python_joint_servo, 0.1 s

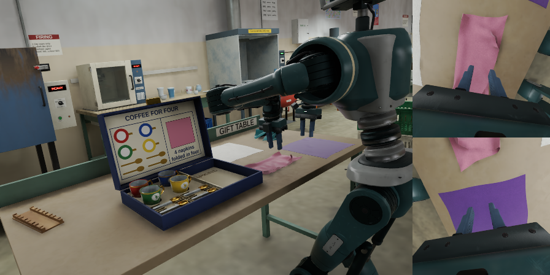R joints 89 65 -111 122 -99 66 -30, 363 -239 84, 1 13 -99, 100 -3 1, 34. L joints 76 20 -95 107 -105 77 -4, 371 -6 84, 0 -13 -99, -100 2 0, 34. Torso joints 421. Base. Camera -373 992 449, 74 -62 -24, -66 -75 -10
right.servo_j([1.550, 1.128, -1.930, 2.132, -1.728, 1.143, -0.521])
right.gripper.move(0.034)
left.servo_j([1.334, 0.352, -1.661, 1.859, -1.831, 1.342, -0.063])
left.gripper.move(0.034)
torso.move(0.421)
base.move(0.000, 0.000, 0.000)

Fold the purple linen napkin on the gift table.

right.servo_j([1.551, 1.129, -1.930, 2.134, -1.728, 1.144, -0.520])
left.servo_j([1.334, 0.352, -1.661, 1.861, -1.831, 1.342, -0.062])
base.move(0.001, -0.032, -0.002)
